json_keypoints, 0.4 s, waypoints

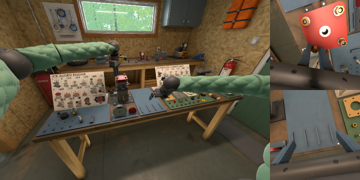R 648 -337 126, 57 0 -82, -1 -100 0, 106. L 894 -65 246, 0 0 -100, -86 50 0, 21. Base. Camera 150 -28 517, 83 -22 -50, -26 -97 0
{"right": {"points": [578.7, -336.5, 224.0, 648.0, -274.3, 125.6, 647.1, -399.9, 125.8]}, "left": {"points": [893.8, -64.5, 366.4, 876.3, -54.4, 246.3, 911.8, -75.0, 246.4]}, "base": [0.0, 0.0, 0.000]}

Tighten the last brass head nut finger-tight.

{"right": {"points": [578.8, -336.3, 224.0, 648.1, -274.0, 125.6, 647.2, -399.7, 125.8]}, "left": {"points": [894.5, -64.4, 366.3, 873.8, -65.6, 246.3, 915.3, -62.9, 246.4]}, "base": [0.0, -0.1, 0.000]}
